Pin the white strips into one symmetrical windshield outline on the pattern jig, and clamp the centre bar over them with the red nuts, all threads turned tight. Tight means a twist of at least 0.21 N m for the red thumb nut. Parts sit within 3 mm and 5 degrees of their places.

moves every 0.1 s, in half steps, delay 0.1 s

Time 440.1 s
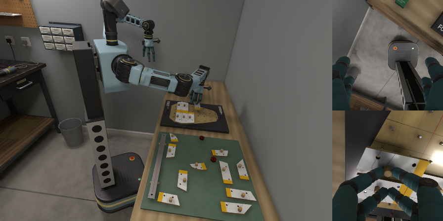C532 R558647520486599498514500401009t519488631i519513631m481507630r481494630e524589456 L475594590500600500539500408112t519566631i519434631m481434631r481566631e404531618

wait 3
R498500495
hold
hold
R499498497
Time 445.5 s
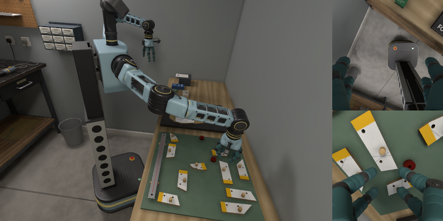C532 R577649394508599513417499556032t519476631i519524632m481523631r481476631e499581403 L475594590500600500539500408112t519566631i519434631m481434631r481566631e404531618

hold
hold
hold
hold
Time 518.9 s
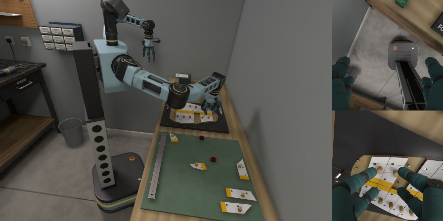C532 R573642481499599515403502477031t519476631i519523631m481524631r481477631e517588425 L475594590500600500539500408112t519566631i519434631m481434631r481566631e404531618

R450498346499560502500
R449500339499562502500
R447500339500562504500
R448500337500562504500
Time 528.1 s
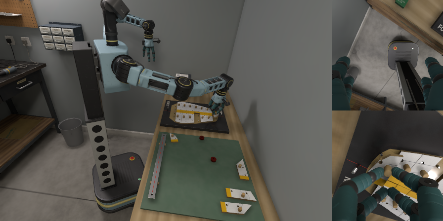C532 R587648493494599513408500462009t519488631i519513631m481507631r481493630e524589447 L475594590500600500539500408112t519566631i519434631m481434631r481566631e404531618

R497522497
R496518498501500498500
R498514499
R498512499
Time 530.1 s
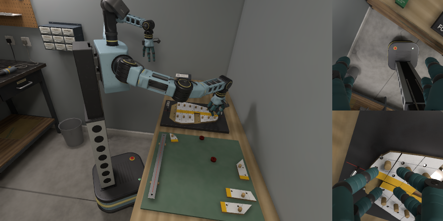C532 R587648493497599514407502463031t518476631i519523631m481521631r481480631e523590445 L475594590500600500539500408112t519566631i519434631m481434631r481566631e404531618

R484466491502502501500
R467464481504504502500
R444470464507506503500
R421482447509508504500
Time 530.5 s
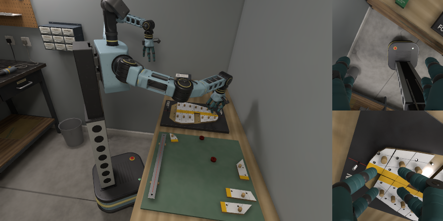C532 R583642490497599515406502465031t518476631i519523631m481523631r481476631e522588437 L475594590500600500539500408112t519566631i519434631m481434631r481566631e404531618

R396494429510512507500
R377496417512514508500
R364498411514516508500
R361498409516516507500
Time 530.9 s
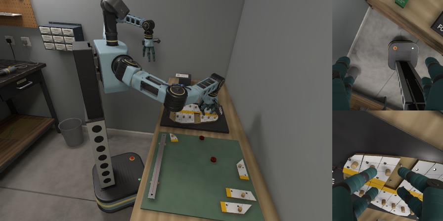C532 R564641478496597522404503472031t518476631i519523631m481523631r481476631e509587414 L475594590500600500539500408112t519566631i519434631m481434631r481566631e404531618

R358498411516516507500
R358496411516514509500
R358496411516514509500
R362500412516514509500e356398440
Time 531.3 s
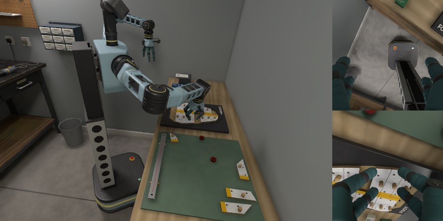C532 R544641465496595530402502480031t518476631i519523631m481523631r481476631e493578398 L475594590500600500539500408112t519566631i519434631m481434631r481566631e404531618

R374522420515514507500
R390544431513514506500
R415556445509510504500
R439550460507506503500
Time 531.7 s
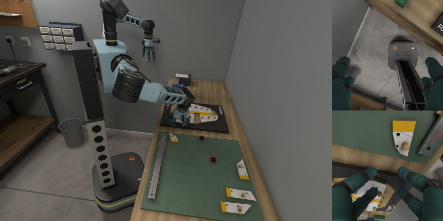C532 R522647451497592539401501489031t518476631i519523631m481523631r481476631e469560390 L475594590500600500539500408112t519566631i519434631m481434631r481566631e404531618

R465532476504504502500
R481516489
hold
hold
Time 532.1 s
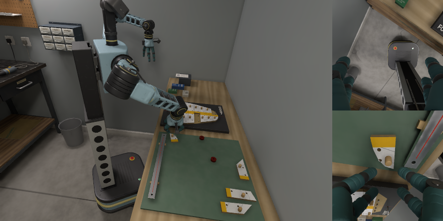C532 R517651448497591541400500491031t518476631i519523631m481523631r481476631e466559390 L475594590500600500539500408112t519566631i519434631m481434631r481566631e404530618

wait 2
R497512501t500506500i500494500m500496500r500505500
R497524503
R496530505t500506500m500496500r500505500
R497528503t500506500i500494500m500496500r500505500
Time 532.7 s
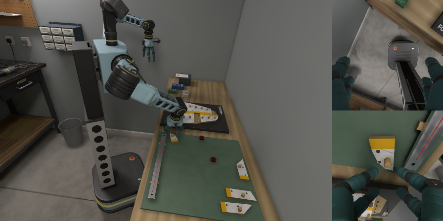C532 R517653448497591540400500491022t518481631i519519631m481520631r481480631e468560390 L475594590500600500539500408112t519566631i519434631m481434631r481566631e404531618

R497520501t500506500i500494500m500496500r500505500
R498512499t500506500m500496500r500505500
Rt500506500i500494500m500496500r500505500
Rt500501499i500499499m500496500r500505500
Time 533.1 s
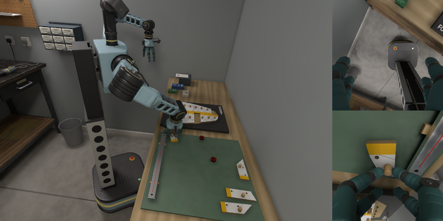C532 R517657448496591540400500491011t518487632i519514631m481516631r481485631e469561390 L475594590500600500539500408112t519566631i519434631m481434631r481566631e404531618

Rt500500499i500499499m500496500r500505500
Rm500496500r500505500
Rm500496500r500505500
Ri500499500m500496500r500505500
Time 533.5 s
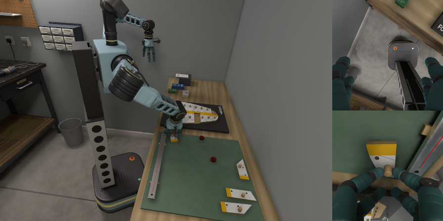C532 R517657448497591540400500491011t518487631i519514631m481512631r481491631e469561390 L475594590500600500539500408112t519566631i519434631m481434631r481566631e404531618

Rm500496500r500504500
Rt500503499i500495498m500497499r500503498
Ri500494498r500503498
Rt500504499i500494498m500497498r500503498
hold
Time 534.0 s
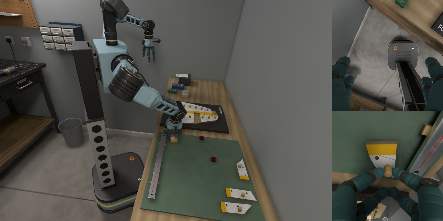C532 R517657448497591540400500491009t518487631i519513631m481508630r481495630e469561390 L475594590500600500539500408112t519566631i519434631m481434631r481566631e404531618

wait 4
R497498501
R497494501
R497488501
R498476499
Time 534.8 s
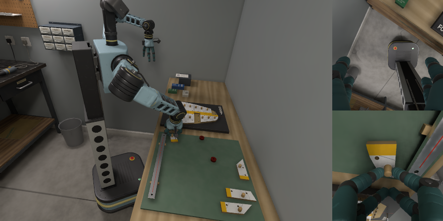C532 R517657448497591540400500491009t518488631i519513631m481508630r481495630e469560390 L475594590500600500539500408112t519566631i519434631m481434631r481566631e404531618

R498466499
R497452501
R497446501
R497452501
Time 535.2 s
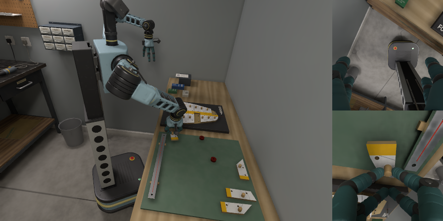C532 R517652448497592540400500491009t518488631i519513631m481508630r481495630e466559390 L475594590500600500539500408112t519566631i519434631m481434631r481566631e404531618

R499464502
R510464511
R526460525500502500500e512516499
R548468544500504500500
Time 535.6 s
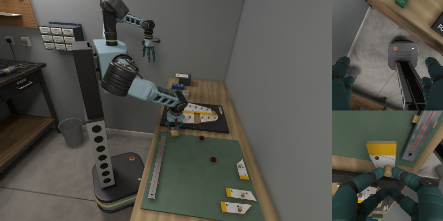C532 R518645449497592540400500491009t518488631i519513631m481508630r481495630e463556391 L475594590500600500539500408112t519566631i519434631m481434631r481566631e404530618

R571482562500506500500
R592494583502508501500
R610498597502510501500
R618500608501512498500
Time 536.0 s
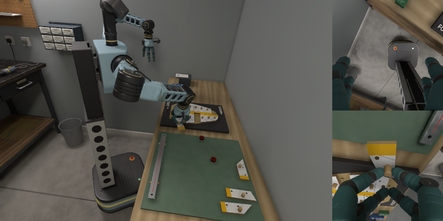C532 R531641460497592540400499494009t518488631i519513631m481508630r481495630e479567392 L475594590500600500539500408112t519566631i519434631m481434631r481566631e404531618

R621498611501512498500
R622498614502512496500
R621498611501512498500e613580594
R623498612499512497500e607562609
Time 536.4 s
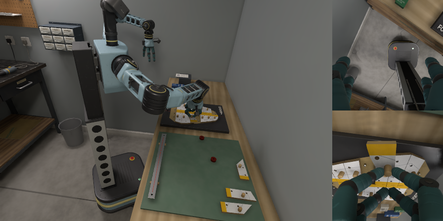C532 R552641478499591541400499501009t518488631i519513631m481508630r481495630e501584404 L475594590500600500539500408112t519566631i519434631m481434631r481566631e404531618

R623498612499512497500
R623498612500512496500
R619500610500512496500
R609504599500512496500
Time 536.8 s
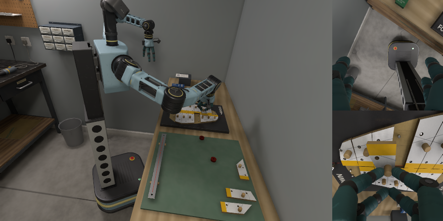C532 R573641497501591541400498507009t518488631i519513631m481508630r481495630e517591427 L475594590500600500539500408112t519566631i519434631m481434631r481566631e404531618

R593508585498510495500
R574520566498508495500
R551530547500506496500
R530530526
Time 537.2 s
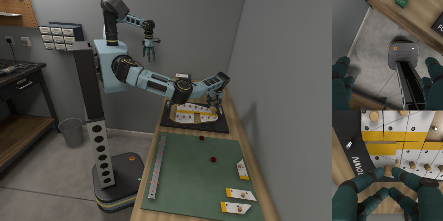C532 R589643511503591540401498512009t518488631i519513631m481508630r481495630e523591448 L475594590500600500539500408112t519566631i519434631m481434631r481566631e404531618

R513520510
R503510499
R499504497499502497500
hold
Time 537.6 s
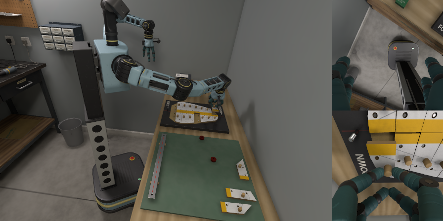C532 R592646514505591541401499513009t518488631i519513631m481508630r481495630e523592451 L475594590500600500539500408112t519566631i519434631m481434631r481566631e404531618

hold
hold
R498510499496500498500
R498520499493502497500
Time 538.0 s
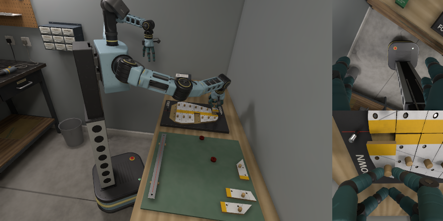C532 R592646514506591540401500513009t518488631i519513631m481508630r481495630e523592451 L475594590500600500539500408112t519566631i519434631m481434631r481566631e404531618

R498526499
R496522498
R496518498
R496514498
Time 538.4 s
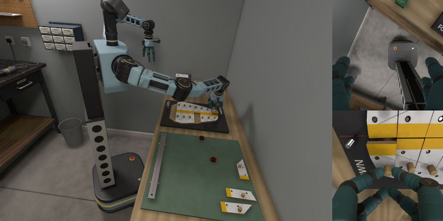C532 R592651514507593537401502514009t518488631i519513631m481508630r481495630e523593452 L475594590500600500539500408112t519566631i519434631m481434631r481566631e404531618

R498512499
R498510499
R498510499
R496510498
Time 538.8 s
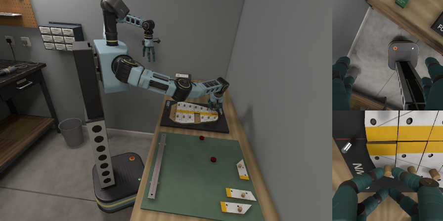C532 R592653514507592537401502514009t518488631i519513631m481508630r481495630e523594452 L475594590500600500539500408112t519566631i519434631m481434631r481566631e404531618

hold
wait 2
Rt500502499i500497499m500499499r500501499
R498496499t500501500i500501500m500499500r500499500
R498488499t500498500i500502500m500502500r500498500
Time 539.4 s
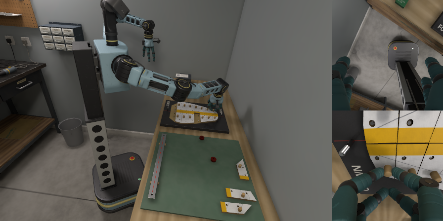C532 R592654514507593537401502514010t518488631i519514631m481509630r481494630e523594453 L475594590500600500539500408112t519566631i519434631m481434631r481566631e404531618

R498478499t500496500i500504500m500504500r500496500
R499462497t500489500i500510500m500512501r500486501
R497450497t500489500i500510500m500513501r500484501
R496452498t500493500i500506500
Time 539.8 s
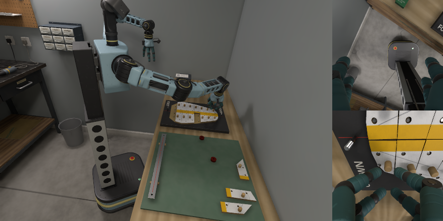C532 R592649513507593537401502514027t518479631i519521631m481517631r481484631e523592451 L475594590500600500539500408112t519566631i519434631m481434631r481566631e404531618

R497464497m500506500
R499466482500508500500m500503500
R502466461500522500500
R503472429500540500500r500499500
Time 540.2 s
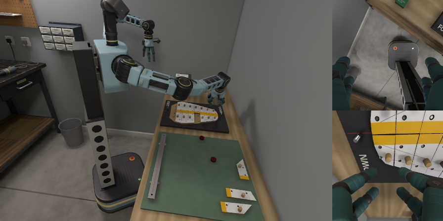C532 R592643511509593537402502519031t518476631i519524631m481523631r481477631e524590447 L475594590500600500539500408112t519566631i519434631m481434631r481566631e404531618

R505484399502556501500
R509494366502574501500
R512498341502586501500
R511500328502594501500
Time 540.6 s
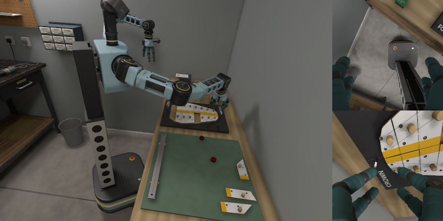C532 R594641494521592532413502549031t518476631i519524631m481523631r481477631e521590435 L475594590500600500539500408112t519566631i519434631m481434631r481566631e404531618

R511500323502598501500
R509498322502598501500
R508498320502600501500
R506498319500600500500
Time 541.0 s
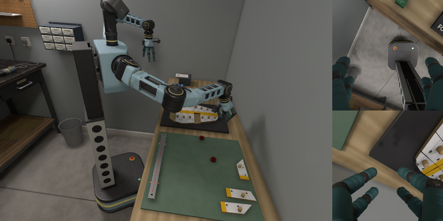C532 R597641460536592515460501592031t518476631i519524631m481523631r481476631e510586414 L475594590500600500539500408112t519566631i519434631m481434631r481566631e404531618

R505498321500600500500
R504498320499598497500
R504498320499598497500
R502498319498600499500
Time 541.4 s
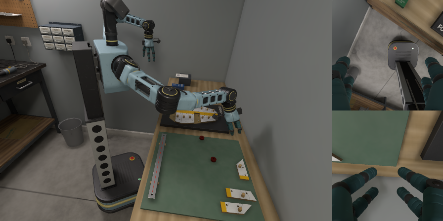C532 R598641429539592493517500598031t518476631i519524631m481523631r481476631e504584408 L475594590500600500539500408112t519566631i519434631m481434631r481566631e404531618

R500500323498598499500
R497518339498590499500
R498536363498578499500
R496552395498560499500
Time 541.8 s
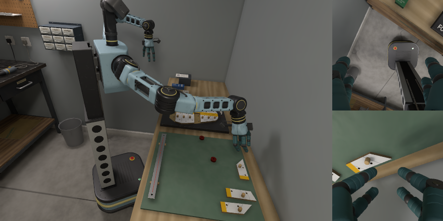C532 R598643400530592474566500576031t518476631i519524631m481523631r481476631e506585409 L475594590500600500539500408112t519566631i519434631m481434631r481566631e404531618

R496554426498544499500
R496540459
R497520483498512499500
hold
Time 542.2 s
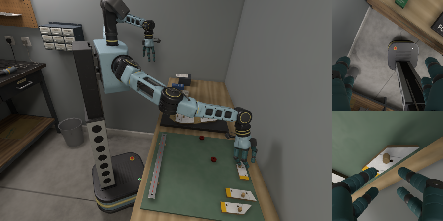C532 R598651390524592469579500561031t518476631i519524631m481523631r481476631e509588413 L475594590500600500539500408112t519566631i519434631m481434631r481566631e404531618

hold
hold
hold
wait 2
R498498504
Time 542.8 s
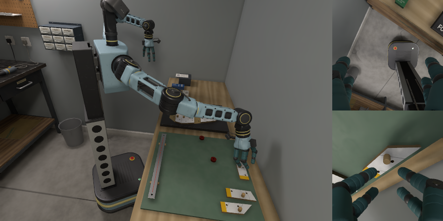C532 R598651390524592468579500561031t518476631i519524631m481523631r481476631e509588414 L475594590500600500539500408112t519566631i519434631m481434631r481566631e404531618

R498496505
hold
hold
R497498501
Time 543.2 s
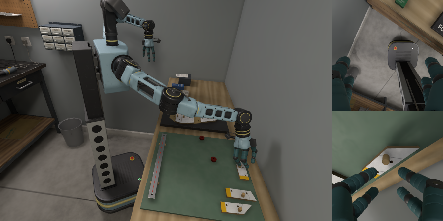C532 R598651390524592468579500561031t518476631i519524631m481523631r481476631e509588414 L475594590500600500539500408112t519566631i519434631m481434631r481566631e404531618

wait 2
R495510502t500505500i500495500m500495500r500505500
R491522500
R491530500t500505500i500495500r500505500
R494526499t500505500i500495500m500495500r500505500
R496518500t500505500i500495500m500496500r500505500
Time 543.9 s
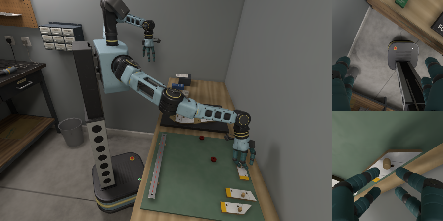C532 R598654390524592468579500561022t518481631i519519631m481519631r481481631e509589414 L475594590500600500539500408112t519566631i519434631m481434631r481566631e404531618

R497510501t500505500i500495500m500495500r500505500
Rt500505500i500495500m500495500r500505500
Rt500505500i500495500m500495500r500505500
Rt500501500i500495500m500495500r500505500
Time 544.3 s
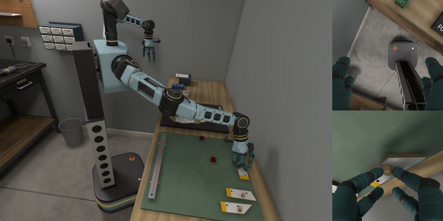C532 R597657390524592468579500561011t518487631i519514631m481514631r481486631e509590415 L475594590500600500539500408112t519566631i519434631m481434631r481566631e404531618

Ri500500499m500495500r500505500
Ri500500499m500495500r500505500
Rm500495500r500505500
Rm500495500r500504500
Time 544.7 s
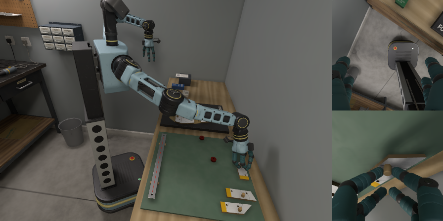C532 R597657390524592468579500561011t518487632i519514631m481509631r481492631e509590415 L475594590500600500539500408112t519566631i519434631m481434631r481566631e404531618

Rt500504498i500494498m500496498r500504498
Rr500504497
Rt500505498i500493498r500505497
Rt500504499
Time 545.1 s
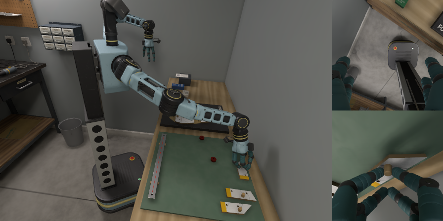C532 R597657390524592468579500561009t518488631i519513631m481507631r481494631e509590415 L475594590500600500539500408112t519566631i519434631m481434631r481566631e404531618

hold
hold
R497498501
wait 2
R497494503
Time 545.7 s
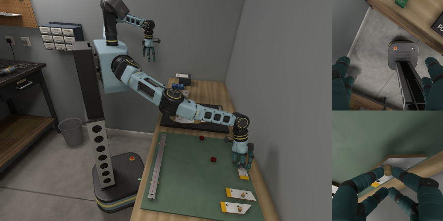C532 R597657390524592468579500561009t518488631i519513631m481507630r481494631e509590415 L475594590500600500539500408112t519566631i519434631m481434631r481566631e404531618

R497486503
R497476501
R497464501
R497450501
